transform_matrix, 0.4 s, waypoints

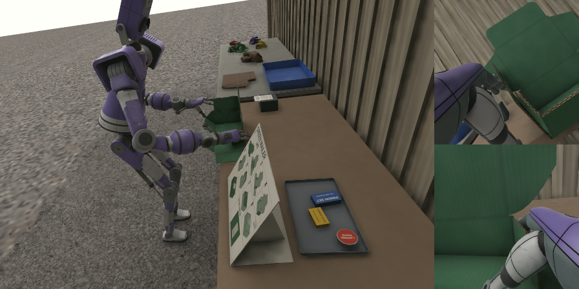R 524 -112 805, 30 68 -67, 95 -11 30, 96, tips 27 -13 123, 21 97 126, 4 106 125, -13 107 122. L 372 141 859, 73 -12 -67, -67 11 -74, 96, tips 15 12 123, 20 -107 124, 4 -106 125, -12 -107 122. Base. Camera 541 -1317 1532, -9 84 -53, 99 3 -13
right matrix: -0.129 0.947 0.296 0.524 0.725 -0.113 0.680 -0.112 0.677 0.302 -0.671 0.805; gripper: 0.096; thumb: 0.027 -0.013 0.123; index: 0.021 0.097 0.126; middle: 0.004 0.106 0.125; ring: -0.013 0.107 0.122
left matrix: -0.160 -0.666 0.729 0.372 -0.987 0.110 -0.117 0.141 -0.002 -0.738 -0.675 0.859; gripper: 0.096; thumb: 0.015 0.012 0.123; index: 0.020 -0.107 0.124; middle: 0.004 -0.106 0.125; ring: -0.012 -0.107 0.122
base: 0.000 0.000 0.000

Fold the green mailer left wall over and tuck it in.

right matrix: -0.157 0.935 0.319 0.521 0.745 -0.101 0.659 -0.110 0.648 0.341 -0.681 0.790; gripper: 0.085; thumb: 0.001 -0.005 0.123; index: 0.021 0.091 0.127; middle: 0.005 0.106 0.125
left matrix: -0.177 -0.695 0.697 0.382 -0.984 0.125 -0.126 0.090 0.000 -0.708 -0.706 0.862; thumb: 0.016 0.012 0.123; index: 0.022 -0.107 0.124
